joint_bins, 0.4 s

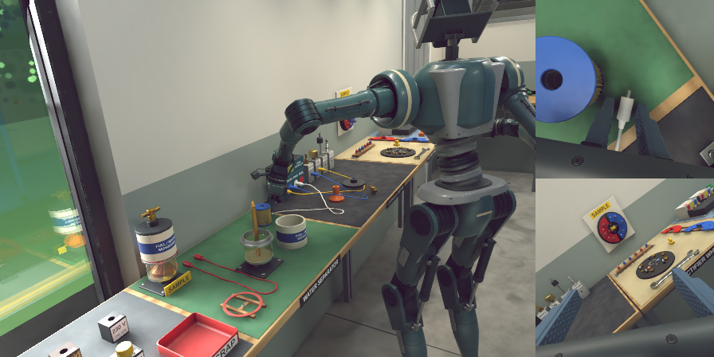R joints -50 -1 46 139 110 -46 125, 279 -341 188, 96 26 -7, 22 -91 -34, 110. L joints 80 101 -117 108 -125 56 -81, 267 583 16, 8 33 -94, 97 -25 -1, 26. Torso joints 465. Base. Camera -983 988 567, 90 -30 -31, -34 -93 -10

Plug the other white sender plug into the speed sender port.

128 128 128 128 128 128 128 255 128 128 128 128 128 128 128 1 128 128 128 128
